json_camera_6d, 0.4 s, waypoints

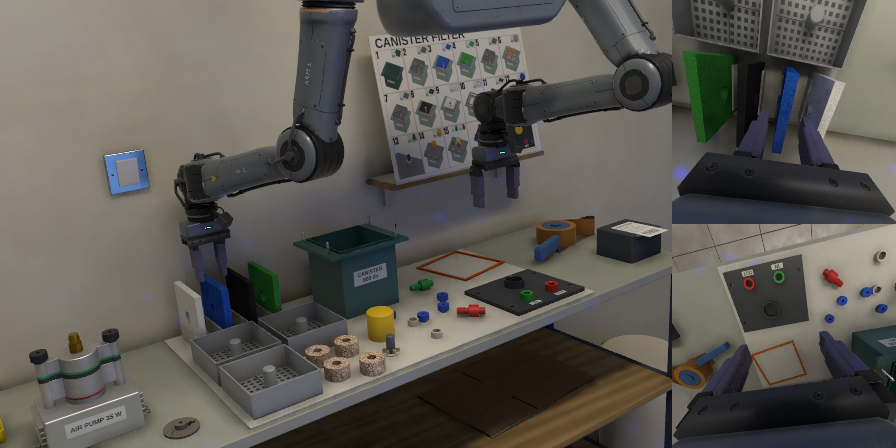R 367 -61 1614, 9 96 27, -85 22 -48, 94. L -272 106 1535, 10 96 27, -85 22 -49, 42. Base. Camera 651, -9 -96 -27
{"right": {"position": [0.367, -0.061, 1.614], "rotation": [0.515, 0.187, -0.837, -0.852, 0.219, -0.476], "gripper": 0.094}, "left": {"position": [-0.272, 0.106, 1.535], "rotation": [0.525, 0.182, -0.831, -0.845, 0.221, -0.486], "gripper": 0.042}, "base": [0.000, 0.000, 0.000]}

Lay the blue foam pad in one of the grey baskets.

{"right": {"position": [0.367, -0.061, 1.614], "rotation": [0.515, 0.187, -0.836, -0.852, 0.217, -0.476], "gripper": 0.094}, "left": {"position": [-0.270, 0.125, 1.541], "rotation": [0.525, 0.184, -0.831, -0.846, 0.222, -0.485], "gripper": 0.042}, "base": [0.000, 0.000, 0.000]}
